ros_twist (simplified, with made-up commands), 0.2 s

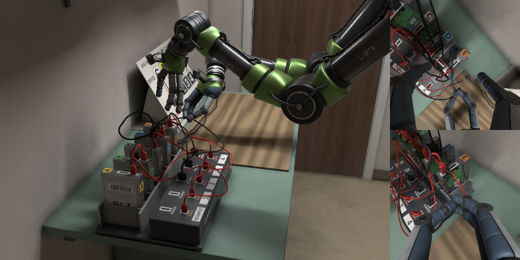R 664 -27 162, 45 56 -69, 78 -62 1, 0, tips 0 -6 145, 12 5 147, -12 3 147. L 714 47 245, 22 12 -97, 64 -77 5, 98, tips 0 52 146, 12 -51 147, -12 -74 145. Base. Camera 318 1142 690, 24 -87 -43, -96 -26 -2

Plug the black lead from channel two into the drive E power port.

right_twist: {linear: {x: 0.000, y: 0.000, z: 0.000}, angular: {x: 0.00, y: 0.00, z: 0.00}}
right_gripper: {position: 0.000}
right_thumb: {thumb_x: 0.000, thumb_y: 0.000, thumb_z: 0.000}
right_index: {index_x: 0.000, index_y: 0.000, index_z: 0.000}
right_middle: {middle_x: 0.000, middle_y: 0.000, middle_z: 0.000}
left_twist: {linear: {x: 0.009, y: 0.017, z: 0.045}, angular: {x: 0.00, y: 0.00, z: 0.00}}
left_gripper: {position: 0.079}
left_thumb: {thumb_x: 0.000, thumb_y: -0.047, thumb_z: 0.002}
left_index: {index_x: 0.000, index_y: 0.050, index_z: 0.001}
left_middle: {middle_x: 0.000, middle_y: 0.078, middle_z: 0.012}
cmd_vel: {linear: {x: 0.000, y: 0.000}, angular: {z: 0.00}}
